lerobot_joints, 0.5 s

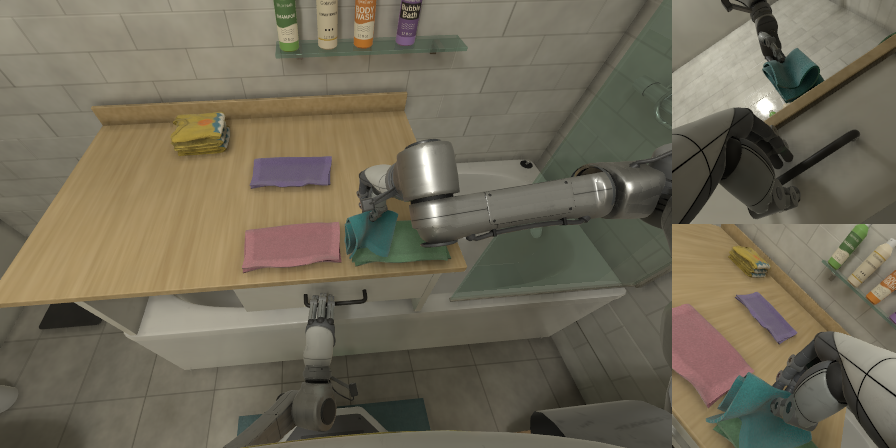R joints 59 57 -78 137 30 -77 83, 533 -118 1024, 0 0 -100, 97 26 0, 5, tips 17 41 134, 25 61 135, 7 63 136, -11 56 132. L joints -4 7 -50 61 -133 -64 144, 443 -11 759, 91 -10 -40, -39 4 -92, 31, tips 15 -27 134, 25 -74 135, 7 -75 135, -11 -74 132. Torso joints 817. Base. Head -5 52. Camera 129 -8 1515, 61 -5 -79, -8 -100 0
{"right_j1.pos": 59.1, "right_j2.pos": 57.0, "right_j3.pos": -77.8, "right_j4.pos": 136.7, "right_j5.pos": 30.0, "right_j6.pos": -77.4, "right_j7.pos": 83.3, "right_grip.pos": 4, "right_thumb_x.pos": 17.0, "right_thumb_y.pos": 41.1, "right_thumb_z.pos": 133.6, "right_index_x.pos": 25.1, "right_index_y.pos": 61.2, "right_index_z.pos": 135.3, "right_middle_x.pos": 6.8, "right_middle_y.pos": 62.6, "right_middle_z.pos": 136.0, "right_ring_x.pos": -11.1, "right_ring_y.pos": 56.4, "right_ring_z.pos": 131.7, "left_j1.pos": -4.1, "left_j2.pos": 7.0, "left_j3.pos": -49.5, "left_j4.pos": 60.9, "left_j5.pos": -132.5, "left_j6.pos": -64.0, "left_j7.pos": 144.1, "left_grip.pos": 30, "left_thumb_x.pos": 14.8, "left_thumb_y.pos": -27.4, "left_thumb_z.pos": 133.9, "left_index_x.pos": 25.0, "left_index_y.pos": -74.5, "left_index_z.pos": 135.3, "left_middle_x.pos": 6.7, "left_middle_y.pos": -74.6, "left_middle_z.pos": 135.1, "left_ring_x.pos": -11.3, "left_ring_y.pos": -73.7, "left_ring_z.pos": 131.5, "t1.pos": 817.1, "forward.pos": 0.0, "left.pos": 0.0, "turn_left.pos": 0.0, "pan.pos": -4.9, "tilt.pos": 52.0}

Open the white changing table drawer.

{"right_j1.pos": 59.1, "right_j2.pos": 57.0, "right_j3.pos": -77.8, "right_j4.pos": 136.7, "right_j5.pos": 30.0, "right_j6.pos": -77.4, "right_j7.pos": 83.3, "right_grip.pos": 0, "right_thumb_x.pos": 17.9, "right_thumb_y.pos": 54.7, "right_thumb_z.pos": 129.1, "right_index_x.pos": 23.5, "right_index_y.pos": 53.7, "right_index_z.pos": 132.4, "right_middle_x.pos": 6.2, "right_middle_y.pos": 57.7, "right_middle_z.pos": 133.7, "right_ring_x.pos": -11.1, "right_ring_y.pos": 56.7, "right_ring_z.pos": 131.1, "left_j1.pos": -2.9, "left_j2.pos": 6.2, "left_j3.pos": -49.1, "left_j4.pos": 59.2, "left_j5.pos": -132.3, "left_j6.pos": -64.2, "left_j7.pos": 144.4, "left_grip.pos": 27, "left_thumb_x.pos": 15.1, "left_thumb_y.pos": -27.9, "left_thumb_z.pos": 133.8, "left_index_x.pos": 25.0, "left_index_y.pos": -72.5, "left_index_z.pos": 135.3, "left_middle_x.pos": 6.7, "left_middle_y.pos": -72.9, "left_middle_z.pos": 135.1, "left_ring_x.pos": -11.3, "left_ring_y.pos": -73.6, "left_ring_z.pos": 131.5, "t1.pos": 817.0, "forward.pos": 0.0, "left.pos": -0.1, "turn_left.pos": 0.0, "pan.pos": -4.8, "tilt.pos": 52.0}
